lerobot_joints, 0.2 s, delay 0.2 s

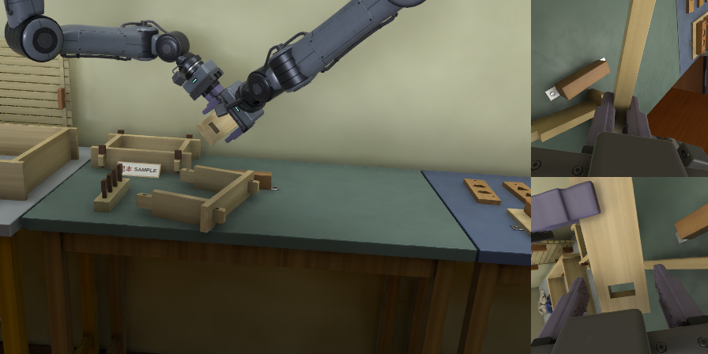R joints -30 61 -49 121 16 -7 86, 222 -165 181, 57 57 -59, -9 -67 -73, 75. L joints 8 0 -38 86 -61 -41 75, 314 -171 199, -6 -72 -70, -41 -62 67, 15. Torso joints 677. Base. Camera -1070 -368 484, 95 6 -31, 9 -99 6
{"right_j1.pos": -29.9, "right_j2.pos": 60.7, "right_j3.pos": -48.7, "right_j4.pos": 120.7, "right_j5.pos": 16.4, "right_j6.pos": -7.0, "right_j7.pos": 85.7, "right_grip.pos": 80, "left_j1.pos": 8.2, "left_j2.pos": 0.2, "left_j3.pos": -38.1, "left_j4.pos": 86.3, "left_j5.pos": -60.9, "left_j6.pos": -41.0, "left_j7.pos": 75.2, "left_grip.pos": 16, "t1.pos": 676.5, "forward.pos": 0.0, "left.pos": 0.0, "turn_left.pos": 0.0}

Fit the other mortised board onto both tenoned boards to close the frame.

{"right_j1.pos": -32.9, "right_j2.pos": 66.1, "right_j3.pos": -49.9, "right_j4.pos": 126.7, "right_j5.pos": 18.9, "right_j6.pos": -15.7, "right_j7.pos": 84.7, "right_grip.pos": 80, "left_j1.pos": 5.7, "left_j2.pos": 2.3, "left_j3.pos": -39.6, "left_j4.pos": 92.0, "left_j5.pos": -61.2, "left_j6.pos": -47.5, "left_j7.pos": 79.0, "left_grip.pos": 0, "t1.pos": 675.6, "forward.pos": 0.0, "left.pos": 0.0, "turn_left.pos": 0.0}
